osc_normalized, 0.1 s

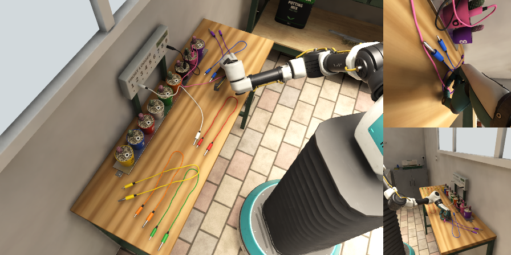R 232 -624 2, -54 -23 -81, 39 -92 0, 1, tips 15 33 107, 19 55 109, 7 44 69, -10 41 61, -21 40 55. Base. Camera 606 250 1064, -10 -50 -86, -98 21 -1

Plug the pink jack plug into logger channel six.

[0.004, 0.001, 0.000, 0.000, 0.000, 0.000, 1.00, 0.000, 0.000, 0.000, 0.000, -0.008, -0.006, 0.000, 0.000, 0.000, 0.000, 0.000, -0.006, -0.001, 0.001, -0.008, 0.000, 0.000, 0.000]
